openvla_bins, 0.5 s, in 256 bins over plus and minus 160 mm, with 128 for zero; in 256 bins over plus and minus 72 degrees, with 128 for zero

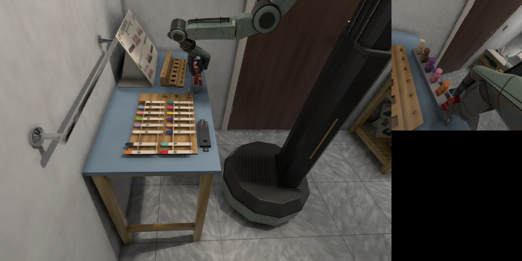R 6 -302 1113, -7 71 70, 84 -34 43, 9, tips 20 36 148, 21 73 150, 8 54 76, -13 52 67. Base. Camera 1415, 6 -72 -69

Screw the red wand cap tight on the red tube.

129 127 128 133 70 71 28 128 126 128 128 132 128 128 128 130 128 127 130 128 128 128
